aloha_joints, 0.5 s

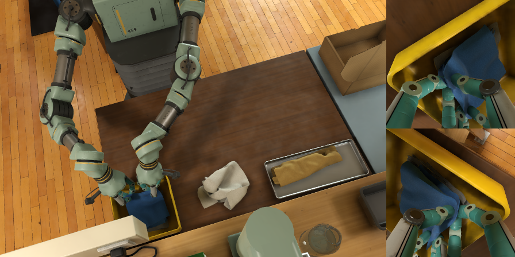R joints 67 29 -49 71 92 -103 -116, 683 -215 849, 34 20 -92, -94 7 -33, 5, tips 0 -2 143, 6 13 147, -7 13 147. L joints 82 -15 -75 32 89 -84 -107, 683 -129 848, 33 -19 -92, 94 8 32, 4, tips 0 9 146, 6 -9 146, -7 -8 147. Torso joints 281. Base. Camera 1003 17 1953, -42 5 -91, 27 96 -7
[1.435, -0.258, -1.303, 0.562, 1.553, -1.467, -1.861, 0.03, 0.000, 0.009, 0.146, 0.006, -0.009, 0.146, -0.007, -0.008, 0.147, 1.172, 0.500, -0.860, 1.240, 1.613, -1.805, -2.021, 0.03, 0.000, -0.002, 0.143, 0.006, 0.013, 0.147, -0.007, 0.013, 0.147, 0.281, 0.000, 0.000, 0.000]

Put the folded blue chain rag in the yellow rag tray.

[1.436, -0.259, -1.302, 0.558, 1.553, -1.467, -1.868, 0.11, 0.000, 0.028, 0.146, 0.009, -0.005, 0.147, -0.009, -0.005, 0.146, 1.169, 0.502, -0.860, 1.243, 1.612, -1.805, -2.021, 0.00, 0.000, 0.013, 0.131, -0.001, -0.004, 0.140, -0.002, 0.002, 0.143, 0.281, 0.000, 0.000, 0.000]
